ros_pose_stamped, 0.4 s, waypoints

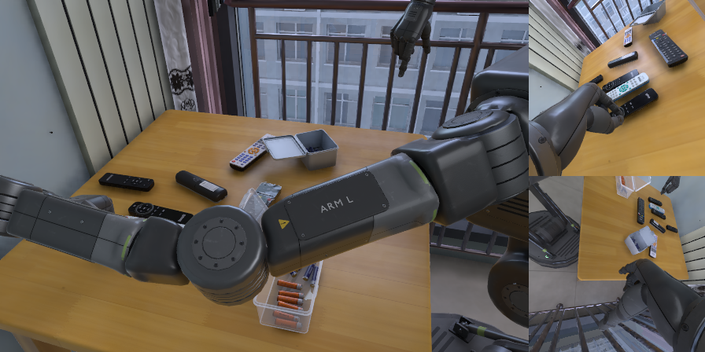R 449 -269 188, 0 -26 -97, -1 97 -26, 72, tips 15 -12 123, 15 106 124, 6 43 74, -10 40 66, -21 39 60. L 498 572 69, -1 -11 -99, -62 78 -8, 0, tips 15 -41 124, 17 -53 126, 6 -44 68, -10 -41 60, -21 -40 55. Base. Camera -92 687 573, 64 -51 -58, -65 -76 -5
right_pose: {position: {x: 0.4492, y: -0.2691, z: 0.1882}, orientation: {x: 0.003, y: -0.991, z: 0.131, w: 0.003}}
right_gripper: {position: 0.0718}
right_thumb: {thumb_x: 0.0151, thumb_y: -0.0123, thumb_z: 0.1230}
right_index: {index_x: 0.0154, index_y: 0.1055, index_z: 0.1238}
right_middle: {middle_x: 0.0057, middle_y: 0.0435, middle_z: 0.0741}
right_ring: {ring_x: -0.0097, ring_y: 0.0403, ring_z: 0.0664}
right_little: {little_x: -0.0211, little_y: 0.0389, little_z: 0.0600}
left_pose: {position: {x: 0.4979, y: 0.5720, z: 0.0693}, orientation: {x: 0.324, y: -0.944, z: 0.052, w: 0.024}}
left_gripper: {position: 0.0000}
left_thumb: {thumb_x: 0.0147, thumb_y: -0.0412, thumb_z: 0.1238}
left_index: {index_x: 0.0170, index_y: -0.0526, index_z: 0.1259}
left_middle: {middle_x: 0.0062, middle_y: -0.0438, middle_z: 0.0683}
left_ring: {ring_x: -0.0095, ring_y: -0.0412, ring_z: 0.0605}
left_little: {little_x: -0.0214, little_y: -0.0400, little_z: 0.0548}
base: {forward: 0.0000, left: 0.0000, turn_left: 0.000}

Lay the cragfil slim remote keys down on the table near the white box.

right_pose: {position: {x: 0.4490, y: -0.2691, z: 0.1884}, orientation: {x: 0.003, y: -0.991, z: 0.131, w: 0.003}}
right_gripper: {position: 0.0716}
right_thumb: {thumb_x: 0.0149, thumb_y: -0.0120, thumb_z: 0.1231}
right_index: {index_x: 0.0156, index_y: 0.1056, index_z: 0.1242}
right_middle: {middle_x: 0.0057, middle_y: 0.0435, middle_z: 0.0740}
right_ring: {ring_x: -0.0098, ring_y: 0.0403, ring_z: 0.0662}
right_little: {little_x: -0.0209, little_y: 0.0390, little_z: 0.0601}
left_pose: {position: {x: 0.5429, y: 0.5628, z: 0.0999}, orientation: {x: 0.345, y: -0.939, z: 0.003, w: 0.001}}
left_thumb: {thumb_x: 0.0157, thumb_y: -0.0442, thumb_z: 0.1228}
left_index: {index_x: 0.0176, index_y: -0.0489, index_z: 0.1247}
left_middle: {middle_x: 0.0062, middle_y: -0.0438, middle_z: 0.0685}
left_ring: {ring_x: -0.0096, ring_y: -0.0409, ring_z: 0.0607}
left_little: {little_x: -0.0212, little_y: -0.0399, little_z: 0.0548}
base: {forward: -0.0002, left: 0.0000, turn_left: 0.000}
